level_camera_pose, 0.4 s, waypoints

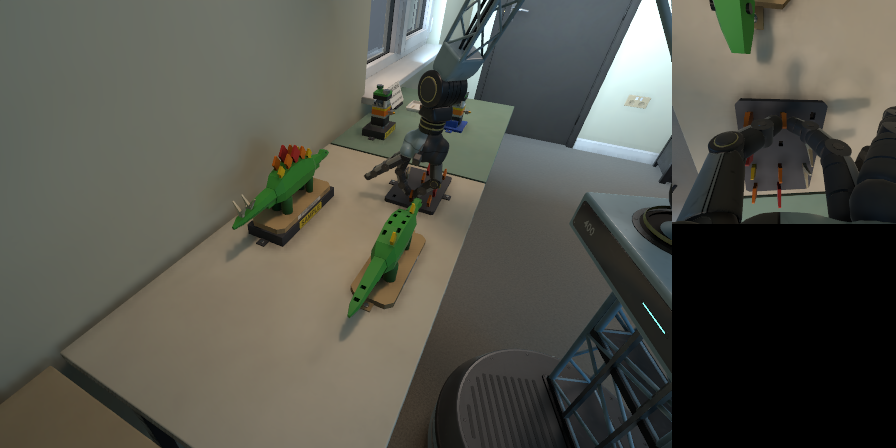R 226 520 833, -7 100 3, -88 -8 46, 2, tips 0 -14 176, 30 125 157, 0 12 178, -30 121 160. Base. Camera 569, 2 61 79, 100 -2 0
R557630458493600503412492546002t500500500i500500500m500500500r500500500 B500500500

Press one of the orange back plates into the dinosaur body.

R556625458493600503412492546000t500537475i500488509m500447457r500490508
